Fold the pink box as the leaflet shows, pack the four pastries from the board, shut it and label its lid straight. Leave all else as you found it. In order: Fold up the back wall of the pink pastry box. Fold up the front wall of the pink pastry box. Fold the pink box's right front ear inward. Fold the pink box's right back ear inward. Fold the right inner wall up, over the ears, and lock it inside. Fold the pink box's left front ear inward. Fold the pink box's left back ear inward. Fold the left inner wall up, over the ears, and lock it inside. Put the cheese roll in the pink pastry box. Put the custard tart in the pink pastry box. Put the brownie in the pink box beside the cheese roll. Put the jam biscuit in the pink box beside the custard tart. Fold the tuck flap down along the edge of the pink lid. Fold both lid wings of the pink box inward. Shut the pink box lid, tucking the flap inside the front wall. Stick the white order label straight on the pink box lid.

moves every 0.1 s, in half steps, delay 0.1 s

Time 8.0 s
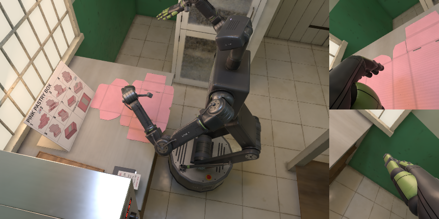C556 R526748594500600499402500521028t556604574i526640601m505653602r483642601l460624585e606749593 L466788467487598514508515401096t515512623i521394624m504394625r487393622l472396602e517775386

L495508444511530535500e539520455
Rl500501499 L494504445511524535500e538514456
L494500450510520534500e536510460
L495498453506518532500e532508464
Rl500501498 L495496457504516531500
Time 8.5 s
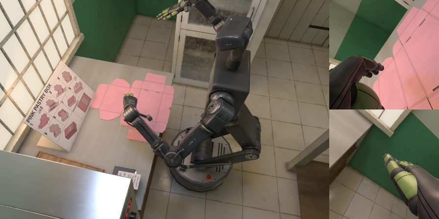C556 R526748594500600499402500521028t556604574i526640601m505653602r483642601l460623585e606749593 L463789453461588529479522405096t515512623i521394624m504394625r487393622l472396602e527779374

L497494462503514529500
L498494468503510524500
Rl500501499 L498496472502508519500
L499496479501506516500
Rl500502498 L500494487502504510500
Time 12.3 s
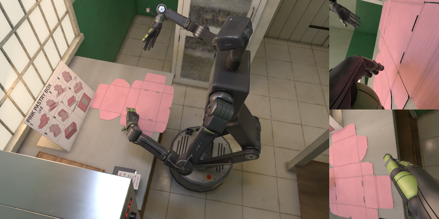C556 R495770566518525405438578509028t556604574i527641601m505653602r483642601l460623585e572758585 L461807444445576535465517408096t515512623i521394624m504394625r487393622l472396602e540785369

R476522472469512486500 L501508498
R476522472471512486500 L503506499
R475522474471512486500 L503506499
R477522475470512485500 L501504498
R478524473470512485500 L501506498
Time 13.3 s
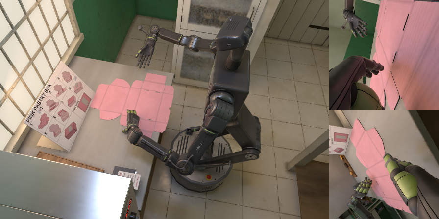C556 R480781551494465407461587470028t556604574i527641600m505653602r483642601l460623585e563772571 L461812444445575535465517408096t515512623i521394624m504394625r487393622l472396602e541786370

R480526474473512486500 L503504499
R485534477477510488500 L503506499
R491538482484506492500 L503506499
R500538491493502496500 L503506499
R504528497 L501506498t502500500
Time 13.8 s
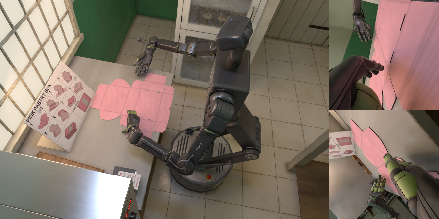C556 R476791546484449415466583456028t556604574i527641600m505653602r483642601l460623585e560777564 L462813444444575535465517408096t513512623i521394624m504394625r487393622l472396602e542787370

Lt503500500
R505502498 L505504498t504500500
R515498497500502500500 L522504496t506500501
R525498495 L538502492501502498500
R532496494 L543502490t508499501
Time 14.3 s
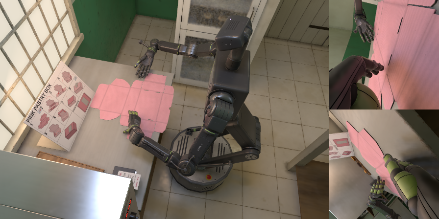C556 R479793546483449416466583457028t556604574i527641600m505652603r483642601l460623585e564780565 L465813443445575535464516408096t511514622i521394624m504394625r487393622l472396602e545787368

R532496494m499501499 L538502492t509498501
R530498495 Lt509498501
R522498496e531506509 L507502499
R511498496 Lt510498501
hold
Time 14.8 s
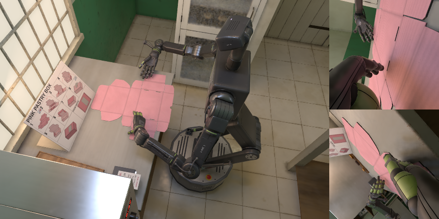C556 R485792545483449416466583457028t556604574i527641600m504653602r483642601l460623585e572783567 L470813443444575535464516408096t513514622i521394624m504394625r487393622l472396602e548787365

R503498499 Lt510497502
Lt511497502
hold
Lt511497501
R504496497 Lt511496501
Rr500499500
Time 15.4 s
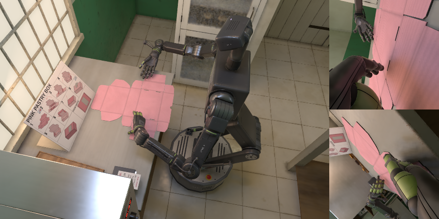C556 R485792545483449416466583457028t556604574i527641600m504653602r483642601l460623585e573783567 L470813443444575535464516408096t514513623i521394624m504394625r487393622l472396602e548787365

R501498498500502500500r500503496 Lt511496501
L504506500504500497500
hold
Lt511495501
Lt512495501 B496500500
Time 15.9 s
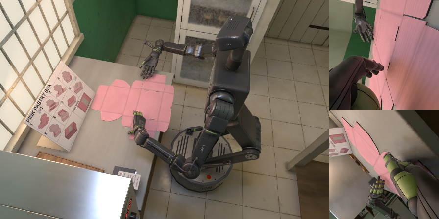C556 R485792544482449416466583457028t556604574i527641600m504653602r483642601l460623585e573783567 L470813442444575535463516408096t514513622i521394624m504394625r487393622l472396602e548787365

B485500500
R505496498 Lt513494501 B472500500
Lt513496501 B466500500
Rm499501498 Lt512499500 B471500500
B485500500
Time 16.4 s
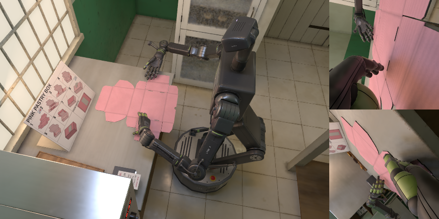C556 R498792542483449416465583457028t556604574i527641600m504653602r483642601l460623585e587783564 L482812440444575535463516408096t516508623i521394624m504394625r487393622l472396602e561787362

Lt508500500
hold
Rm500499502 Lt504498500
Rm500501500 Lt502498500
L504510496504502497500
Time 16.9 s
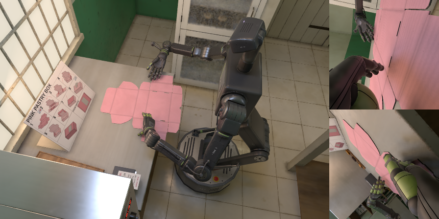C556 R498793542482449416466583457028t556604574i527641600m504653603r483642601l460623585e586783564 L483813440444575534464515408096t516511622i521394624m504394625r487393622l472396602e561787362

Lt501498500
hold
L500504500t506499501
hold
L501498498500500500500
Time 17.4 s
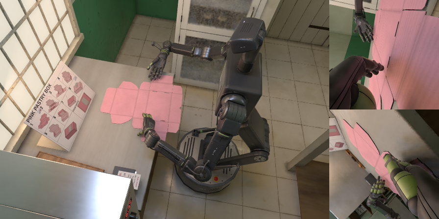C556 R499792542482449416466583457028t556604574i527641600m504653602r483642601l460623585e587783564 L483813440445575535464516408096t513510622i521394624m504394625r487393622l472396602e561787362

R508498497r500499500 L501500498t504498500
R516498495r499503496 Lt500498500
R522498496 Lt504499500
R522498496 Lt500498500
R521498495 Lt505499500
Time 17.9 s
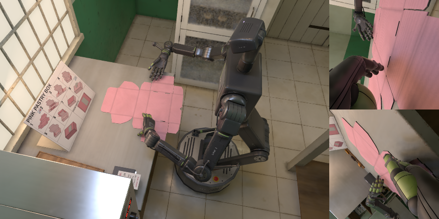C556 R502792541482449416465583457028t556604574i527641600m505653603r483642602l460623585e591784564 L483813439444575535464516408096t514509622i521394624m504394625r487393622l472396602e562787362

R521498495r500503496 Lt501499500
Lt506499501
R505498498m499500499
hold
Rm499501498 Lt505499500
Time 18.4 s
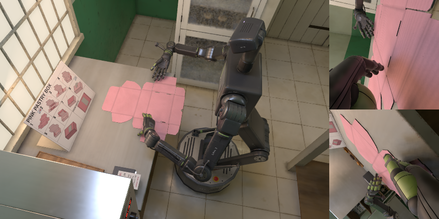C556 R505792540482449416465583457028t556604574i527641600m505653603r483642601l460623585e594785565 L483813440445575535463516408096t514510623i521394624m504394625r487393622l472396602e561787362

L503498499t502499500
R506492501503494513500m499501499 L500478500t504499500
R511484501504490527500 L500456504502500501500
R513480500506488532500i500503497 L510456516502502505500t500502501
R515478501508486533500m501500500 L525470531503506508500t498503501
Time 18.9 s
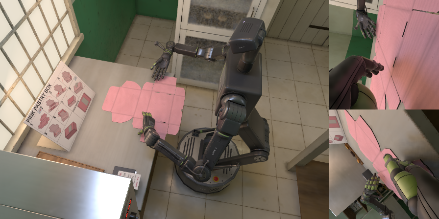C556 R507790540493449414457579457029t556604574i527642600m504653601r483642601l460623585e592785564 L483807440444575536463516408096t518509623i521394624m504394625r487393622l472396602e560785362

R515478501508486533500i500503497 L536486539504508511500t499503500
R513478500505486534500 L539498542504508513500t499501500
R513480500505486534500i500501498 L541502543504508513500
R513480500506486532500i500501498 L541502543503510513500i500501500m500501500r500501500
R513478500506486532500 L540502540503510513500
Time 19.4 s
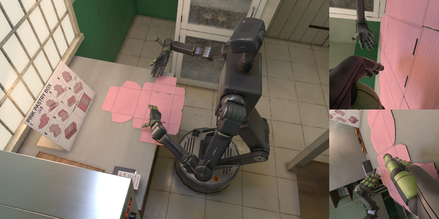C556 R512785541520457412440565455029t556604574i527643598m505653602r483642601l460623585e587783564 L493805452439568542455514412096t516512623i521394624m504394625r487393622l472396602e564789364

R513476500505488534500i500501498 L542502541504508513500
R509474500505488534500i500501498 L541502543504508513500
R503472499504488531500i500502497 L541502543503510513500l500501500
R482476500499494511500i500502497 L539502542504508511500
R460482500491504487500 L540502540505508512500
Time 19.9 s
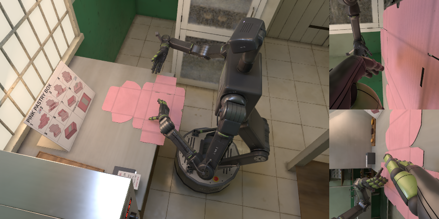C556 R514780541540470414428548450029t556604574i526641600m505653602r483642601l460623585e580779564 L504806464435559549446510416096t516511623i521395624m504395625r488394622l472397603e569793368

R455490500487510473500 L542502541504510513500l500501501e520518522
R461496498489512470500 L540502540503508513500t500499500r500501500
R462498499489512468500 L538504540504508511500
R462498499488512467500 L536506536504508511500l500499500
R463498497488512467500 L526514524503506508500
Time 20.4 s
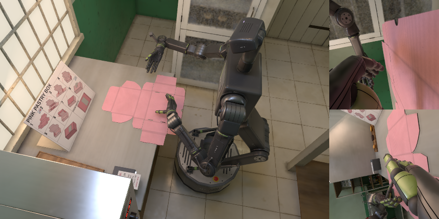C556 R501778541522452415438560450028t556604574i526641600m505653601r483642601l460623585e574778562 L514807476433549556439507421096t516510623i521395624m504395625r488395622l472398603e574797373

R463498497489512468500 L516520513
R463498497489512468500 L506520505501502503500
R463496497489512468500 L502518501
R463496497489512468500 L501518498
R465498498490512470500 L504518497
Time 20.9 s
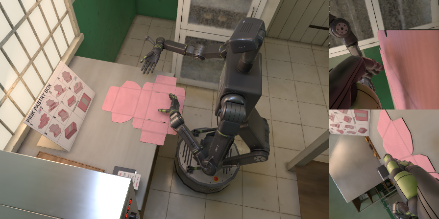C556 R489777541496440420453572449028t556604574i526641600m505653601r483642601l460623585e572778560 L517812479433547558437505423096t516510623i521395624m504395625r488395622l472398604e576798374

R479508498494508481500 L504508497496500503500
R495520497 L504498500492498507500
R502528496 L504494500489498508500
R502530496500500500500 L504494500489498508500
R500528496 L504496500489498508500
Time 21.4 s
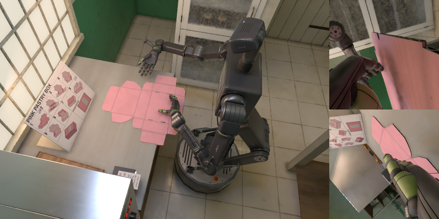C556 R485782541485438423459575448028t556604574i526641600m505653601r483642601l460623585e570778558 L517814479430547554438497422096t515511623i520395624m504395625r488395622l472398603e577799375

R500526496 L504500500489498508500
R501528498 L505500498491496509500i502501500
R500528496 L505500498491496509500
R492516476 L503502499i504501500
R483504453 Li504503501
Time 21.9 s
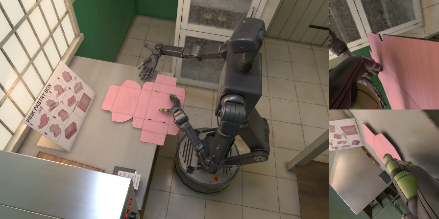C556 R485790540485438423459575447028t556604574i526641600m505653601r483642601l460623585e566777555 L518813479425545549440487421096t515511623i519396624m504395625r488395622l472398603e579800377

R478498442 L501502498497500501500i504506502
R479498440r499503496 Li504509503
R484496438501498503500r499503495e498512481 Li503509503
R491496442503494508500r498504495l498499501e493504483 Li503509503
R504494453504488518500r498504494e484498483
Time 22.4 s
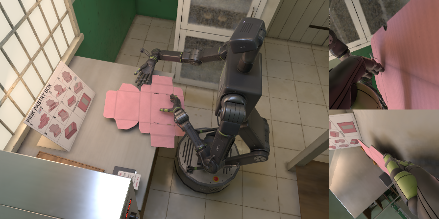C556 R479790525487439422458574448028t556604574i526641600m505653601r484642601l461624584e565780550 L519813479426546549440487421096t515511623i521400626m504395625r488395622l472398603e579800377

R515492465507484526500r498503494 Li503506501
R523492476510482530500r498503494 L495504497501500498500
R527490482508480529500r497503494l497499501 L493504496507502495500
R528490489508480529500r497498499l497499501 L491504495511502492500i502505501e493494492
R528488494507482530500r496501495l498499500 L491504495511502492500i501505501
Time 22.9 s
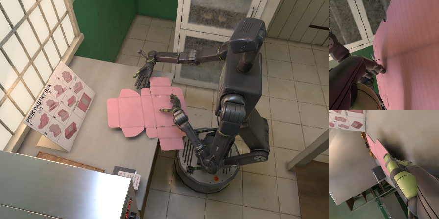C556 R485788518515445418448566446028t556604574i526641600m505653601r484645598l459623585e559776547 L518813479428546552438493422096t515511623i522403626m504395625r488395622l472398603e578799376

R527486496504482531500r496500497l500499501 L495504497509502491500i501506501
R528488498504482531500r495504493l501500499 L495504497511500492500i500505501
R529488501506484532500r500500501 L495506497511500492500
R530490499505486534500r502501501l501501500 L495510497509500491500
R531492500505486534500r502501501 L496506498507500495500
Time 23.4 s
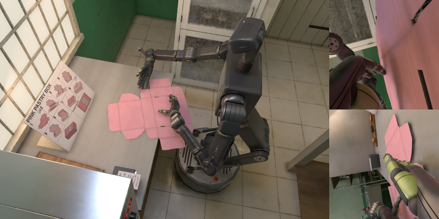C556 R493786517543459419438552441028t556604574i526641600m505653601r480647593l459622585e556771547 L517814479433547558437506423095t514511623i521406627m504395625r488395622l472398603e576798373

R531494500506486532500r501498503 Li501502500
R531496500508488533500r501497504l500500499 Li500501500
R531498500507488535500l500501498 L498504499t505500500i500499500
R531500500505488534500
R532502498505488534500l500501498 Lt506500500
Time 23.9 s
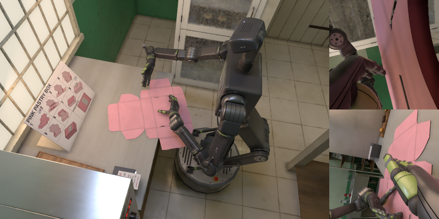C556 R502787518562481424432534435028t556604574i526641600m505653601r482645597l460622586e559774550 L517815479434546559437509423095t512511623i521406627m504395625r488395622l472398603e576797373

R534504499504490536500 Lt507500500
R533506501504490536500e528512521 Lt508500500i501499500
R531508500507490535500l500502498e527506527
R532510498508492533500e528508523 Lt509498501i501499500
R531512496508492533500e531512518 Lt510496501i501498499
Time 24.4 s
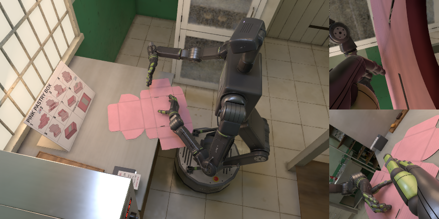C556 R511790518572508431430514430028t556604574i526641600m505653601r482645597l461622587e567777555 L517814479434546559437508423096t512511622i521405627m504395625r488395622l472398603e576797373

R531514496510494534500l499502498
R530514497511494535500 Lt510497501i501498499
R529514497511494535500 Lt511498501
R529516497514494534500 Lt511498501
R528518498515496532500l500501498 Lt512498501i500500501
